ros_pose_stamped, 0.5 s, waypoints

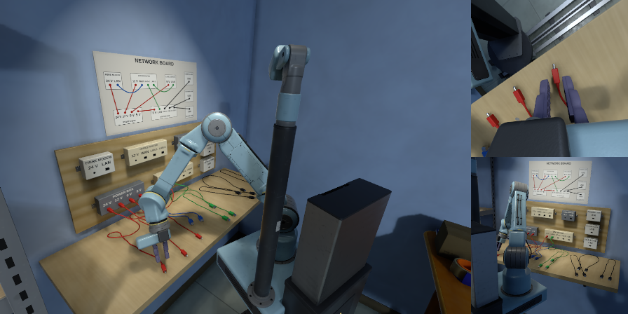R 188 413 906, -42 0 -91, 0 100 0, 19. Base. Camera -395 556 1496, 76 -54 -36, -56 -83 6
pose: {position: {x: 0.1885, y: 0.4131, z: 0.9060}, orientation: {x: 0.002, y: -0.976, z: 0.002, w: 0.216}}
gripper: {position: 0.0187}
base: {forward: 0.0000, left: 0.0000, turn_left: 0.000}

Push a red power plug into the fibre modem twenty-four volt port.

pose: {position: {x: 0.1885, y: 0.4133, z: 0.8688}, orientation: {x: 0.001, y: -0.976, z: 0.002, w: 0.216}}
base: {forward: 0.0000, left: 0.0001, turn_left: 0.000}
